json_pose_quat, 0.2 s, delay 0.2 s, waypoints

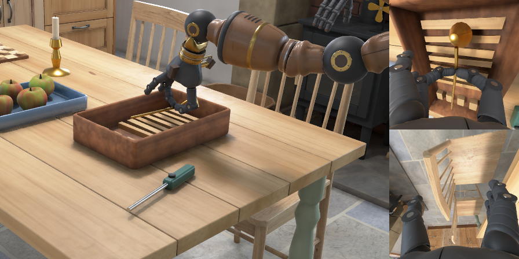R 733 -237 228, 20 0 -98, 0 100 0, 126, tips 0 -75 145, 23 74 147, 0 74 147, -23 74 147. L 779 419 70, 31 -2 -95, -95 6 -31, 0, tips 0 12 129, 23 -83 143, 0 -5 131, -23 -83 143. Camera -191 1434 581, 61 -70 -37, -73 -68 7
{"right": {"position": [0.733, -0.237, 0.228], "rotation": [0.100, 0.001, 0.995, 0.002], "gripper": 0.126, "thumb": [0.000, -0.075, 0.145], "index": [0.023, 0.074, 0.147], "middle": [0.000, 0.074, 0.147], "ring": [-0.023, 0.074, 0.147]}, "left": {"position": [0.779, 0.419, 0.070], "rotation": [0.110, -0.675, 0.720, -0.115], "gripper": 0.000, "thumb": [0.000, 0.012, 0.129], "index": [0.023, -0.083, 0.143], "middle": [0.000, -0.005, 0.131], "ring": [-0.023, -0.083, 0.143]}}

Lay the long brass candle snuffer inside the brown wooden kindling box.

{"right": {"position": [0.734, -0.237, 0.229], "rotation": [0.094, 0.000, 0.996, -0.002]}, "left": {"position": [0.778, 0.419, 0.034], "rotation": [0.112, -0.680, 0.715, -0.117], "thumb": [0.000, 0.009, 0.127], "index": [0.023, -0.082, 0.143], "middle": [0.000, 0.000, 0.129], "ring": [-0.023, -0.082, 0.143]}}
